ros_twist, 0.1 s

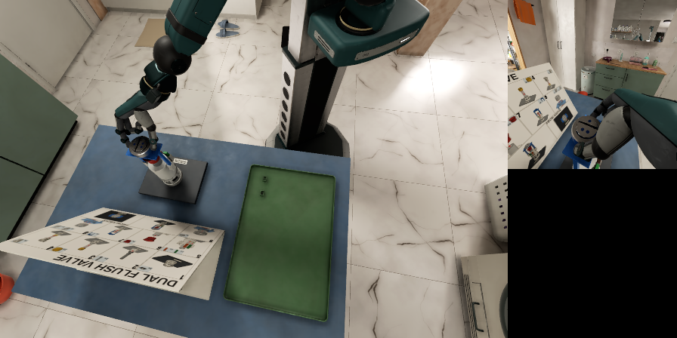R 159 -702 1084, 49 -32 -81, -54 -84 1, 34, tips 15 11 125, 15 78 125, 6 43 69. Base. Camera 562 -524 1582, -39 10 -91, 41 91 -7

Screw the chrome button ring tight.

twist: {linear: {x: 0.005, y: -0.002, z: 0.000}, angular: {x: 0.42, y: 1.07, z: 1.10}}
gripper: {position: 0.034}
thumb: {thumb_x: -0.006, thumb_y: -0.022, thumb_z: 0.000}
index: {index_x: -0.002, index_y: 0.019, index_z: 0.000}
middle: {middle_x: 0.000, middle_y: 0.000, middle_z: 0.000}
cmd_vel: {linear: {x: 0.000, y: 0.000}, angular: {z: 0.00}}
